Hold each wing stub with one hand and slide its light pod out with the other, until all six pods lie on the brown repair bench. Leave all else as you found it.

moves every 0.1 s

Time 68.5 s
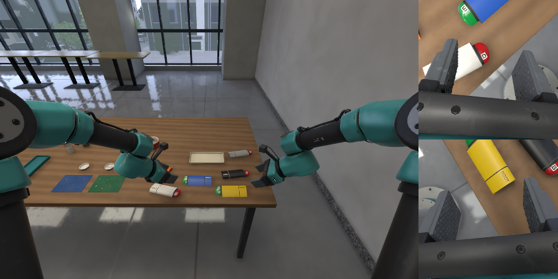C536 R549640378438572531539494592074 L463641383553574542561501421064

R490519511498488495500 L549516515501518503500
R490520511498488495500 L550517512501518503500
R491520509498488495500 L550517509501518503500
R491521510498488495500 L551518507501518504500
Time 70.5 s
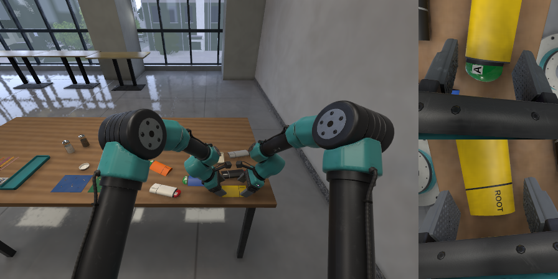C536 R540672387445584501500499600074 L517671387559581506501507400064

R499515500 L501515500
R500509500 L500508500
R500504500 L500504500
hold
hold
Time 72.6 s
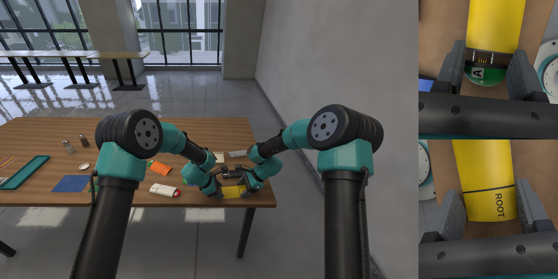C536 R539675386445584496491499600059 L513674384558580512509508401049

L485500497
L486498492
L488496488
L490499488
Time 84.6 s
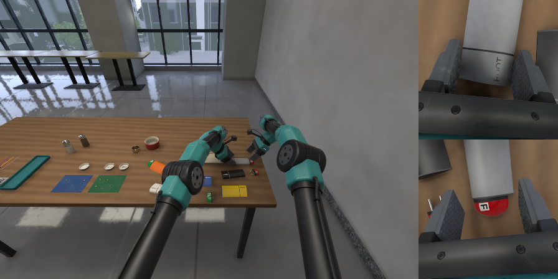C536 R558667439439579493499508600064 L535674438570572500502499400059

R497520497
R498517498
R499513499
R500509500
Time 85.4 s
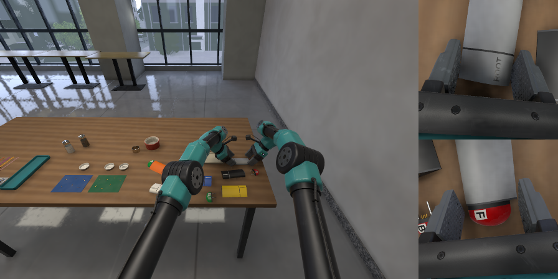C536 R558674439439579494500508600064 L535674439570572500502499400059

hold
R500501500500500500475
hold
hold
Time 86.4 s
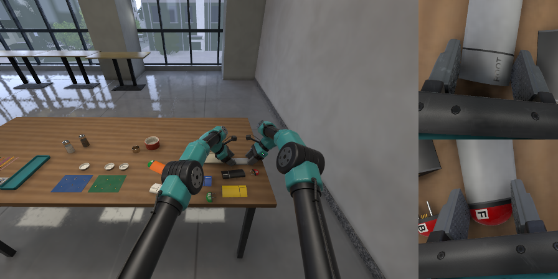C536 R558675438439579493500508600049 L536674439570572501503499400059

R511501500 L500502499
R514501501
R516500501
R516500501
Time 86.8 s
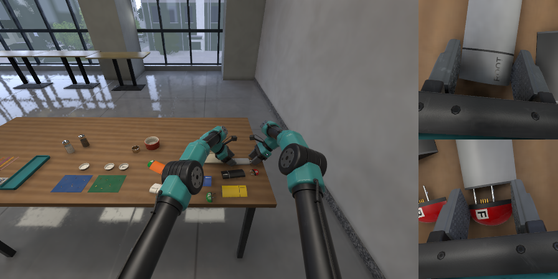C536 R563674439439579494500508600049 L536674438570572501502499400059

R512499500
R508500500 L499502500
R506500501
R506500500 L500502501
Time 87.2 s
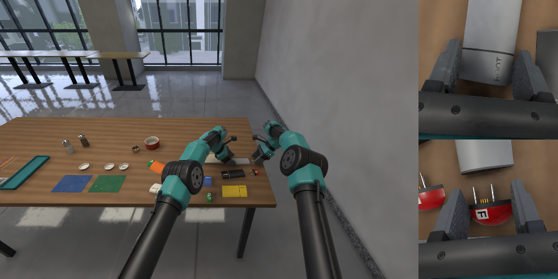C536 R567674439439579494500508600049 L536674438570572500502499400059

L500502504500497500500
R501500500 L501502508500493500500
L502502513499489500500
L503501516499486500500
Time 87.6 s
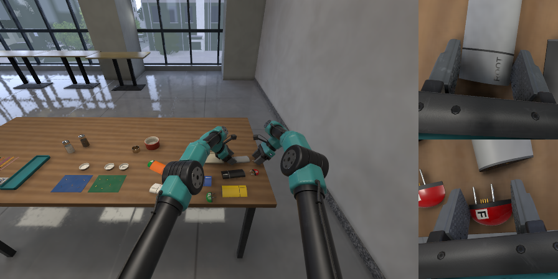C536 R568674439439579494500508600049 L536674442569572508514498401059

L503501518499485500500
L503501517500486500500
L502501514501488500500
L502501511501491500500
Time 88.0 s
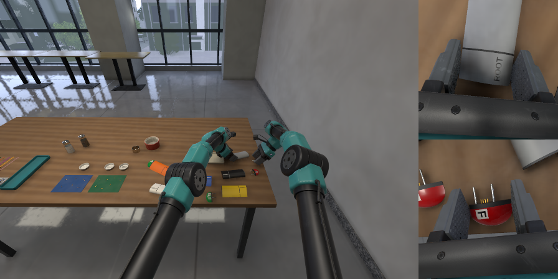C536 R568674439439579494500508600049 L537674449566572522532499405059

hold
hold
hold
R500500500500500500523 L501501500500500500512
hold
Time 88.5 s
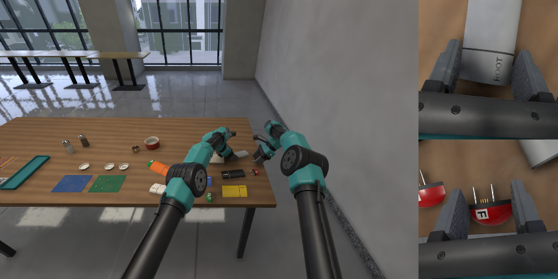C536 R568674439439579494500508600052 L537674450566572523534499406060

hold
L500501501
hold
hold
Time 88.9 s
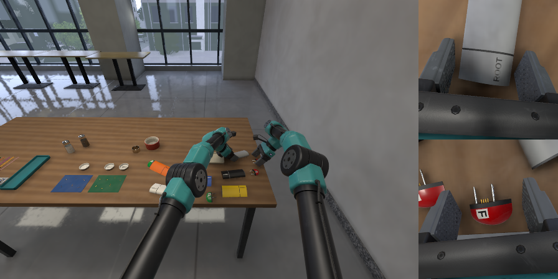C536 R568674439439579494500508600072 L537674450565572523534499406070

R500497500 L500498501
R500491500 L500492500
R499482500 L500482500
R499474499 L499472499
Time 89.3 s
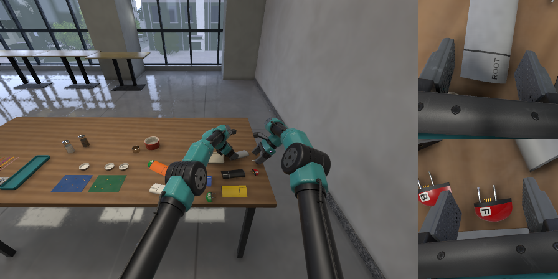C536 R567669438439579494500508600072 L537669450566572523534499406071

R492474495 L492473494500501500500
R480482489501500500500 L481481486500503501500
R469491484501500499500 L470490479501505502500
R462496479501501499500 L464495473501507503500
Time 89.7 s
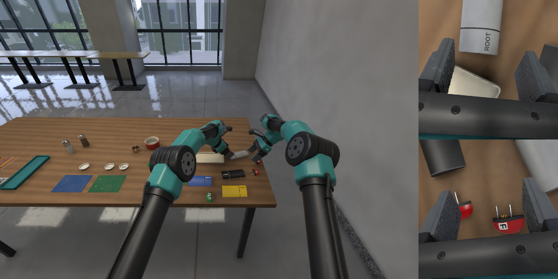C536 R557662433440580495500507600072 L528662443565573520529501404071

R458499477502501499500 L459498470501508503500
R458500477502501498500 L459500470501507503500
R457500476 L459500470501507503500
R458500477502500499500 L460500470500508503500
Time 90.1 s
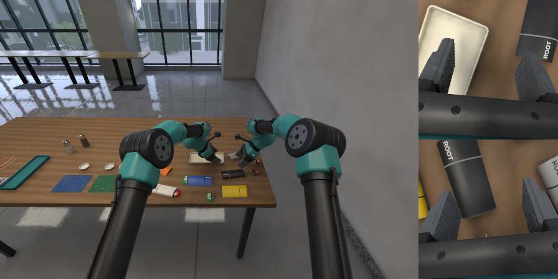C536 R538662423441581498502504600072 L510662430564575515519504402071

R458501477502501499500 L459501470500508503500
R458502477502501499500 L458502470501507503500
R458503477501501499500 L459503471501507503500
R458503477501501499500 L460503471501508503500
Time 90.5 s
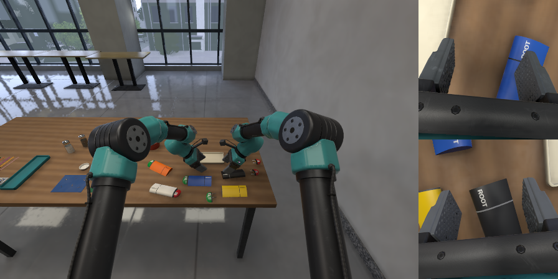C536 R520663413443582501503501600072 L492663417562578510508506400071

R458503477502500499500 L459503471501508503500
R458503477502500498500 L460503471501507503500
R464503480 L465503475500506503500
R475502486 L475502482500505502500
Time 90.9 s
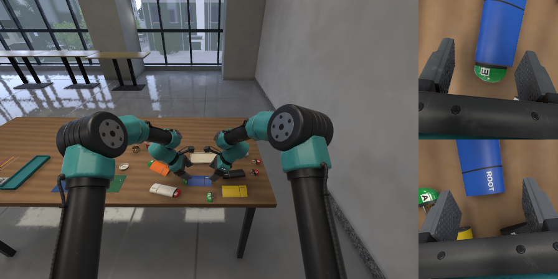C536 R503665404444583503504499600072 L476664405560580505498508400071

R486501492501501500500 L486501490500503501500
R494500497
R499500499500500500500
hold
L500500500
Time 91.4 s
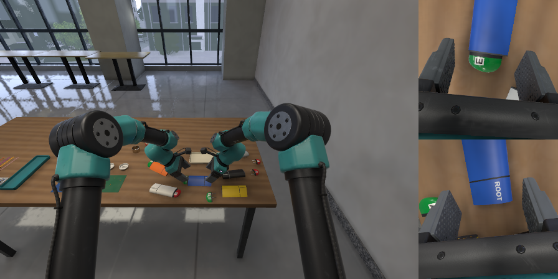C536 R500665403445583504504498600072 L473664404560580504496508400071

R499503500500500500503 L501502500500500500493
R497507500 L503507500
R495513500 L505513500
R494519500 L506518500
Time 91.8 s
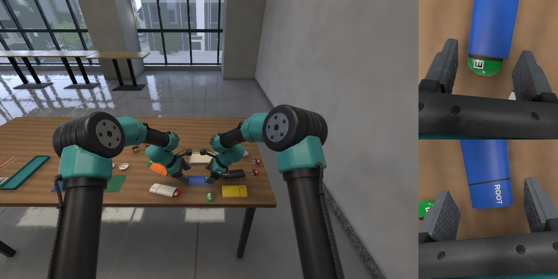C536 R499668403445583504504498600075 L474667404560580504496508400064

R495520500 L505519500
R497516500 L502516500
R499510500 L501511500
R500506501 L500507500
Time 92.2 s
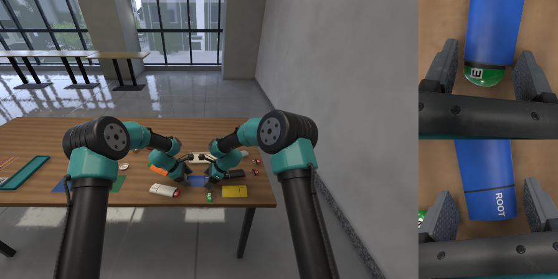C536 R498675403445583504504498600075 L476674404560580504496508400064

R500503500
R500502500 L500502500
hold
hold
R500502500500500500474 L500502500500500500475
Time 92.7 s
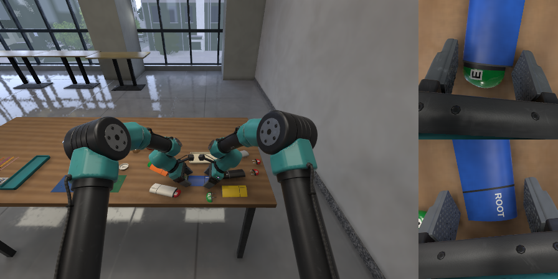C536 R498675403444583503504499600075 L476674404560580504496507400064

hold
hold
hold
hold
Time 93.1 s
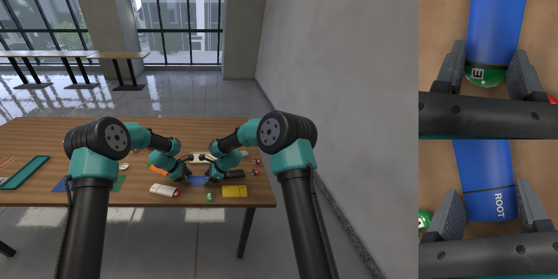C536 R498675403444583503504499600059 L476674404560580504497507400049

hold
L499501500
R499501501 L495501500
L491501500
L488501500
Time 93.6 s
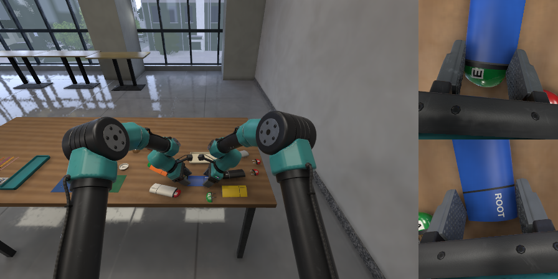C536 R497675403444583503504499600059 L474674404561579504497508400049

L485501501
L481500501
L482500501501500502500
L485500502
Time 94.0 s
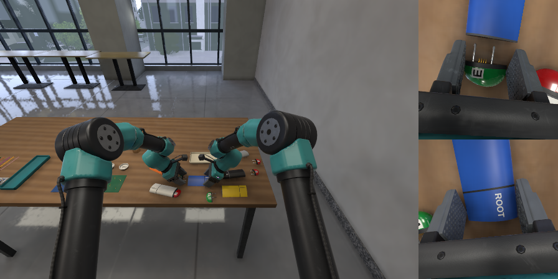C536 R498675403444583503505499600059 L468674404560580504496508400049

L486500503
L486500504
L489500503
L495500501
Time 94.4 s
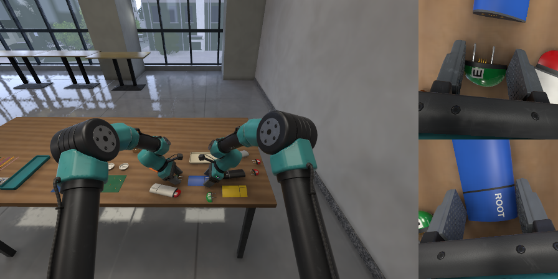C536 R498675403444583503505499600059 L462674406560580504496508400049

hold
hold
R500501500501500500512 L500500500500500500511
hold
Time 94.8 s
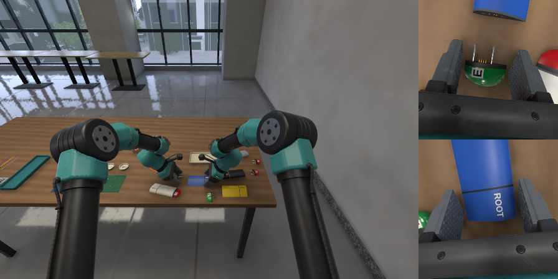C536 R498675403444583504505498600069 L462674406560580504496508400059

hold
hold
R499498499 L500497500
R499493498 L500492500
R500484499 L500483500
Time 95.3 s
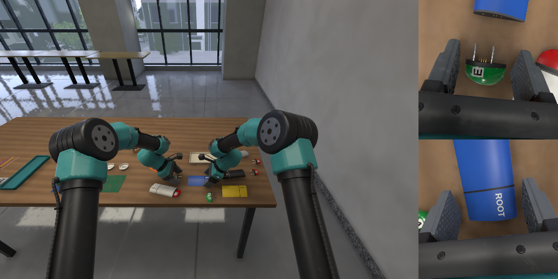C536 R498674403444583504505498600071 L462672406560580504496508400060

R500475500 L500475500
R493473497499501500500 L495474497499501500500
R482480491498503500500 L487482493498503501500
R471488486498505501500 L479489490498505501500
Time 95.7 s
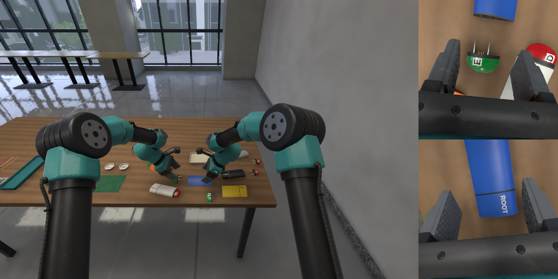C536 R494664401444583504507500600071 L459663404559581502494507400060

R463495482498507502500 L474496487498507502500
R459499479497507502500 L470500486497508502500
R458500479497507502500 L468503485497508502500
R459502479497508502500 L469505485497508502500
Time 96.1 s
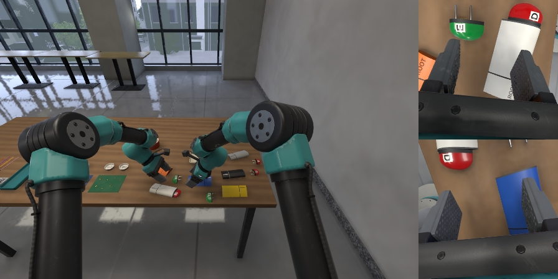C536 R477662393443582507517503598071 L447662398557582493483503402060

R459503479497508502500 L470505485497508502500
R465504482497507501500 L474505488497507502500
R475502487498505501500 L481503491498505501500
R486501494 L490502495499503501500
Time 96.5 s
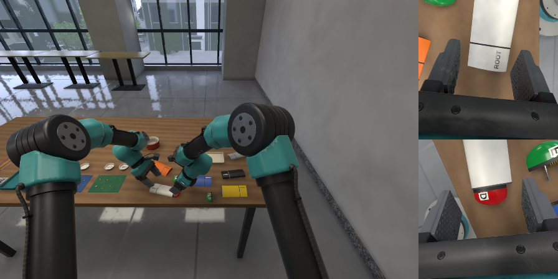C536 R462664385442581510527508596071 L436664393554583484473499404060

hold
R499500499
hold
R500500500 L500500500
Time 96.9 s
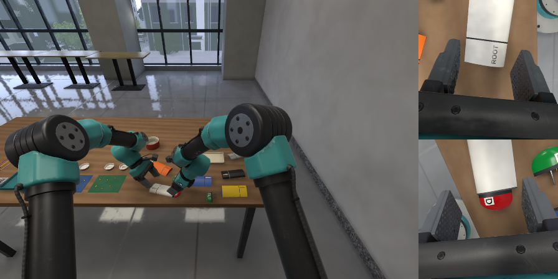C536 R461664385442581510528508596071 L435664392553583483472498404060

R499503501500500500493 L501503499500500500514
R498507501500499500500 L503507498500499500500
R496513502 L505513498500498500500
R496518502500498500500 L506518498500498500500
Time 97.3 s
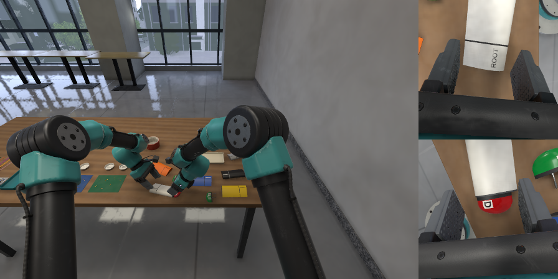C536 R460667385442581510527508596064 L436667392553583484473499404060

R496519502 L505520498
R498515501 L502516499
R499511500 L500511500
R500507500 L500506500
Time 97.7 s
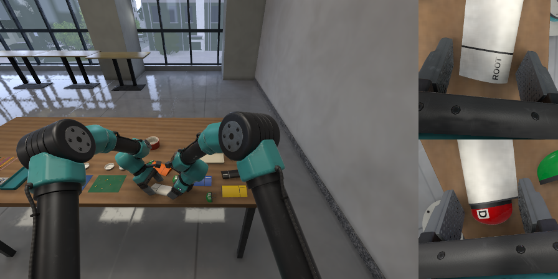C536 R458674386442581509525508596064 L437674391554583484474498403074

R500503500 L500503500
hold
hold
R500501500500500500475 L500501500500499500475
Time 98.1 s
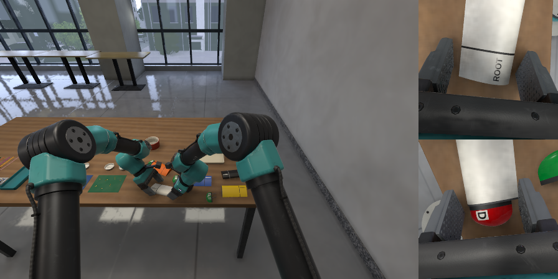C536 R458674386442581509525508596064 L437675391554583485474499403073

hold
L500501499499500500500
hold
R500501500 L500501499
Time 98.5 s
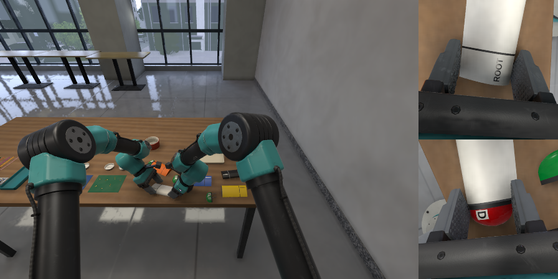C536 R458674386442581509525508596049 L437675391554583485475499403059

hold
R502501500
R505501499
R509501498
R512501498
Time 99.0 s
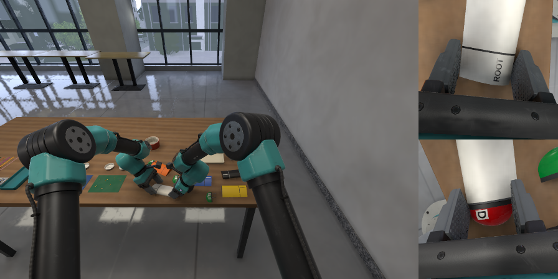C536 R460674385441580509525508596049 L438675391554583485475499403059

R514500497
R515500497
R515500497
R515500498
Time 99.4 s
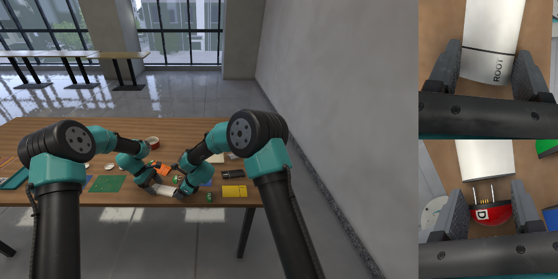C536 R466674384442581509525508596049 L437675391554583485475499403059

R514499499
R514499500
R511500500
hold
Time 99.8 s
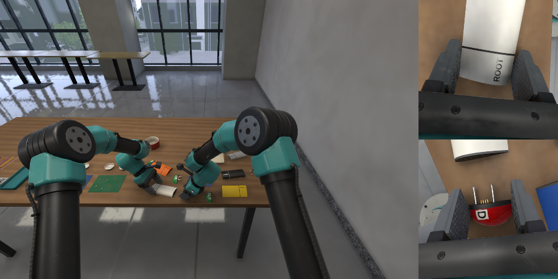C536 R472674384442581509525508596049 L437675391554583485475499403059

hold
R500500500
hold
R500500500500500500519 L500502500500500500512
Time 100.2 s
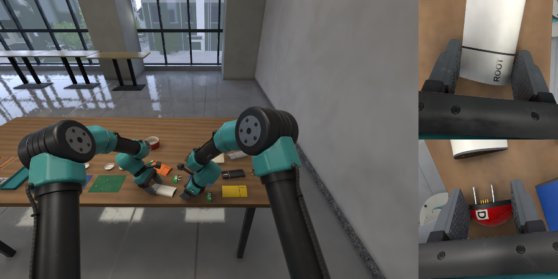C536 R472674384442581509525508596049 L437675391554583485475499403059

hold
hold
hold
hold
hold
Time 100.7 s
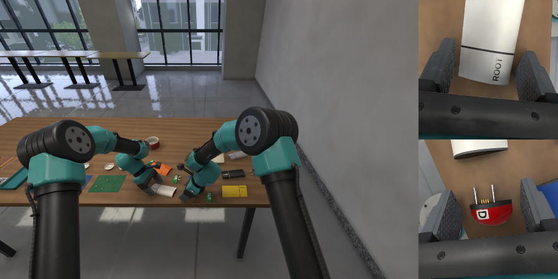C536 R472674384442581509525508596068 L437675391554583485475499403070

R500497500 L501498501
R500491500 L501492501
R500482500 L500483501
R499474502 L499474502
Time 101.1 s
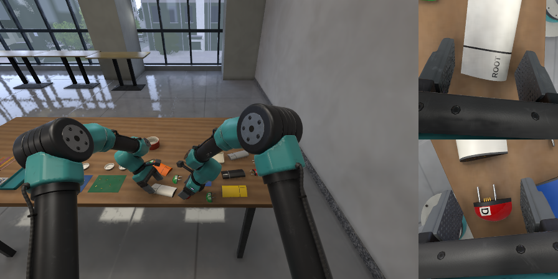C536 R472669384442581509525508596068 L437670391554583485475499403071

R493474509500502500500 L495473509
R484482520501504499500 L489480520501500499500
R475491529502506499500 L484489530501500498500
R471497536503507499500 L481495537502500497500
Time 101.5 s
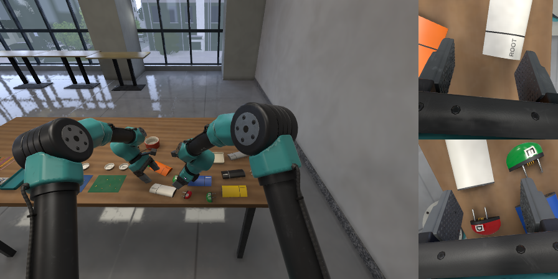C536 R464662394443581514532506595068 L432662402556582486475500403071

R468500540503508498500 L479500541503500497500
R468502540503508498500 L478501541503499497500
R468504540503508499500 L479502541502499497500
R468506540503509499500 L479503540502500498500
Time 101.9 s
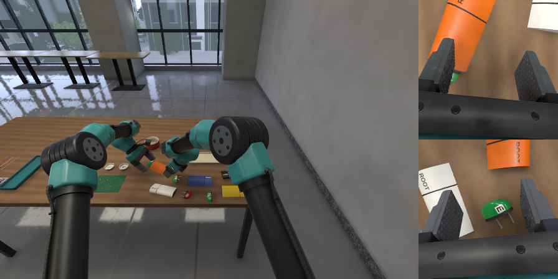C536 R450663411448582523543501590068 L423662420559580489475505403071

R472505535503508499500 L481504535502500498500
R480503525502505499500 L487503525502499498500
R489502515502503499500 L493502515
R496501506
